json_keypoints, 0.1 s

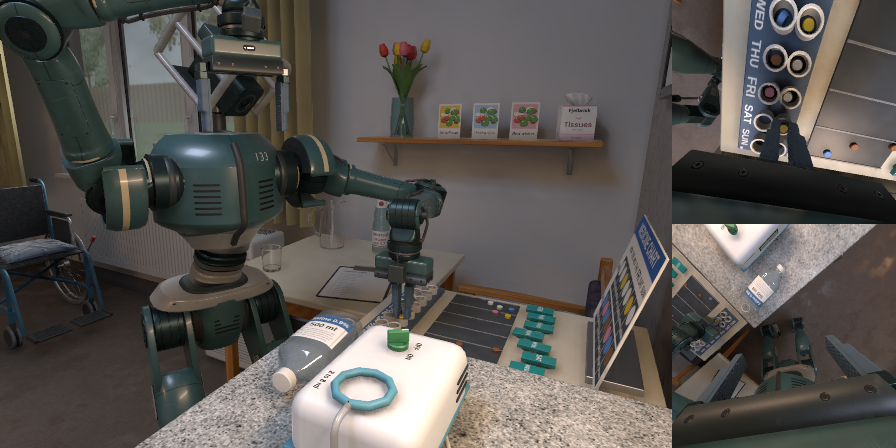R 347 -63 1284, 0 0 -100, 0 -100 0, 110. L 369 254 901, 0 0 -100, 90 44 0, 12. Base. Camera 999 -333 1287, -81 54 -23, 56 83 0
{"right": {"points": [346.6, -63.6, 1404.3, 346.7, 1.6, 1284.4, 346.6, -128.4, 1284.3]}, "left": {"points": [369.0, 254.1, 1021.0, 383.7, 261.1, 901.1, 355.2, 247.3, 901.0]}, "base": [0.0, 0.0, 0.000]}

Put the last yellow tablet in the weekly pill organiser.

{"left": {"points": [369.1, 254.2, 1021.1, 388.3, 263.4, 901.2, 350.8, 245.2, 901.1]}, "base": [-0.2, 0.0, 0.000]}
